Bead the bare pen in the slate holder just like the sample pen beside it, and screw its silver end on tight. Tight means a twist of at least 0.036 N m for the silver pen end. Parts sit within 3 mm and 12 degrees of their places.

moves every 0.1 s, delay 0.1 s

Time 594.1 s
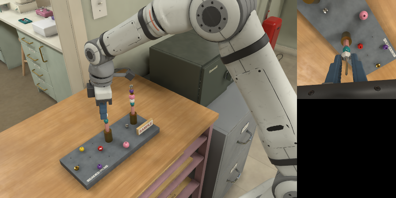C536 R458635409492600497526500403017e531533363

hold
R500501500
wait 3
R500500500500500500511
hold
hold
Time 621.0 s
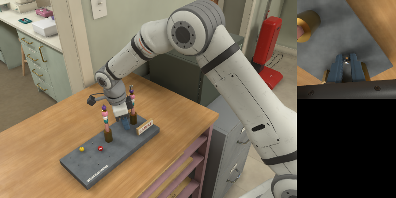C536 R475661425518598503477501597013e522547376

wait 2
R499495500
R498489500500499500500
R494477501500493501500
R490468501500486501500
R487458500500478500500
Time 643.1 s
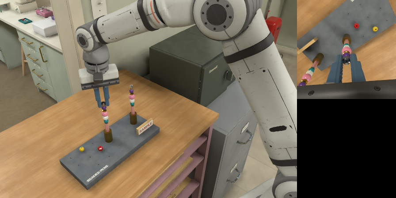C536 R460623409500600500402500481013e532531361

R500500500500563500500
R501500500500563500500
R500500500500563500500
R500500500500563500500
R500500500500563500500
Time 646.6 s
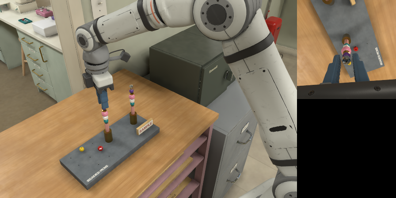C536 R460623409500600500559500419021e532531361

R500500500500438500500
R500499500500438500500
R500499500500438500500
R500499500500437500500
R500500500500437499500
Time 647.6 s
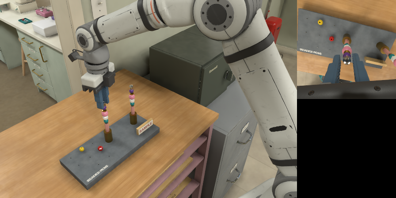C536 R460623409500600500529500596021e532531361

R500499500500437500500
R500499500500438500500
R500500500500438500500
R500500500500438500500
R500500500501437500500
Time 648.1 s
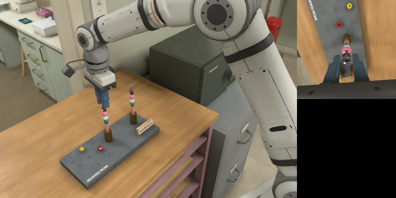C536 R460623409500600499427501568021e532532361

R500500500501437500500
R500500499500437500500
R500500500500440500500
R500499500500450500500
R501499500500462500500
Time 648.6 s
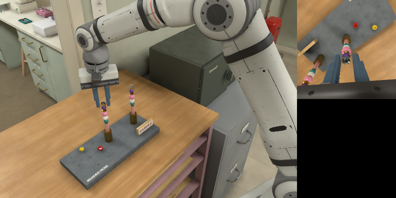C536 R460623409500600500406500466021e532531361

R500500500500476500500
R500500500500487500488
hold
hold
hold
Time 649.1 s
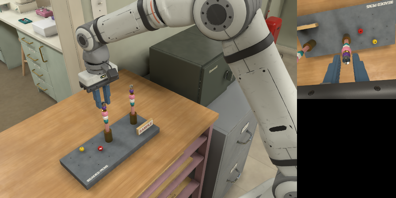C536 R460623409500600500427500431021e532531361

hold
hold
R500500500500500500496
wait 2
R500500500500512500500
R500500500500527500500
R501500500500544500500
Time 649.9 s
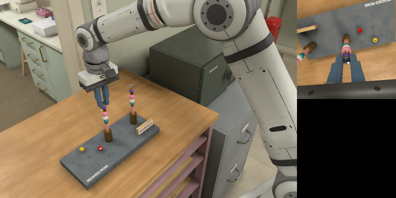C536 R460623409500600500420500440013e532532361

R501500500500556500500
R500500500500562500500
R500500500500563500500
R500500499500563500500
R500500499500563500500
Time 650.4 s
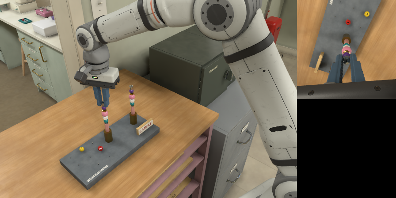C536 R460623410500600500407500536013e532531361

R500500500500563500500
R500500500500563500500
R500500500500563500500
R500500500500563500500
R500500500500563500500
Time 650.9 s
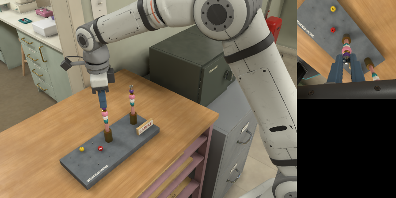C536 R460623409500600500491500600013e532531361

R500500500500563500500
R500500500500563500500
R500500500500563500500
R501500500500558500500
R501500500500553500500
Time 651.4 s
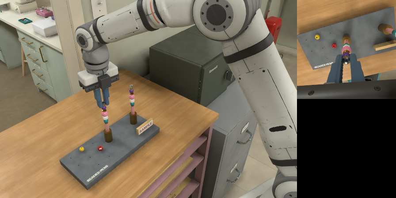C536 R460623409501600500586500552013e532532361

R500500500500550500500
R500500500500549500500
R500500500500549500500
R500500500500547500500
R500500500500536500500
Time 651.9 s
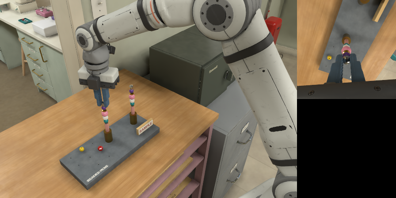C536 R460623409500600499594499467013e532532361

R500500500500524500500
R501500499500518500500
R501500499500517500500
R500500500500517500500
R500500500500516500500
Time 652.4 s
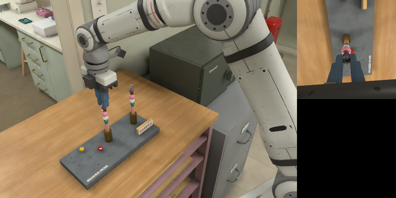C536 R460623409500600499573499432013e532531361

R500500500500516500500
R500500500500516500500
R500500500500516500500
R500500500500517500500
R500500500500517500500
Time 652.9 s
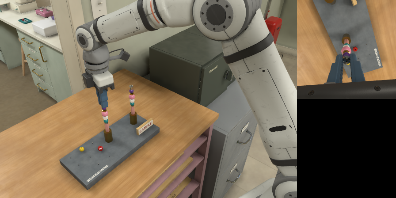C536 R460623409500600499551499414013e532532361

R500500500501516500500
R500500500500498500500
hold
hold
hold
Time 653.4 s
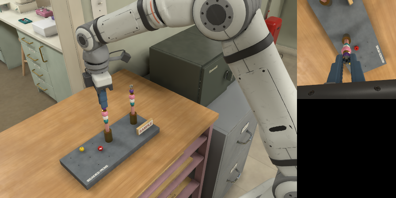C536 R460623410500600499544499410013e532532361

hold
R500500500500500500517
hold
hold
hold
hold
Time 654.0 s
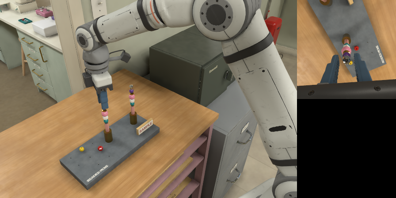C536 R460623410500600499544499410030e532532361

hold
R500494500
R500486500
R501476500
R501470500
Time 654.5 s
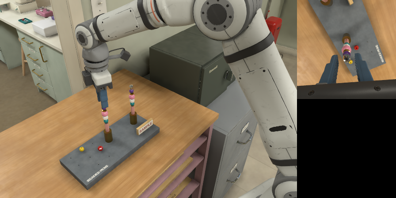C536 R460621410500600499544499410030e532531361

R500467500
R500469500
R500476500
R500484500
R500492500
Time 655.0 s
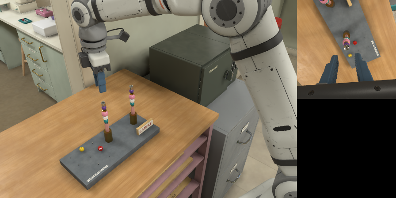C536 R460606410500600499544499410030e535529359

hold
hold
hold
hold
hold
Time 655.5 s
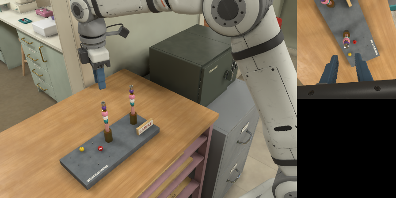C536 R460604410500600499544499410030e536529359

hold
hold
hold
hold
hold
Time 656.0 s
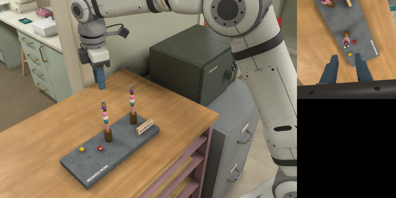C536 R460604410500600499544499410030e535529359

done
